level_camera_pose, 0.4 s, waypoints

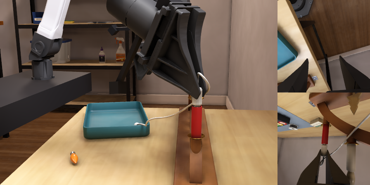R 81 111 485, 65 48 -59, 67 0 74, 13. L 12 170 973, 6 100 0, 35 -2 94, 75. Camera 257, 0 23 97, 100 1 0
R520528371565548441567500574013 L503543493506600500535498594075

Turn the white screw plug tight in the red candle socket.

R520529371565549441567500574028
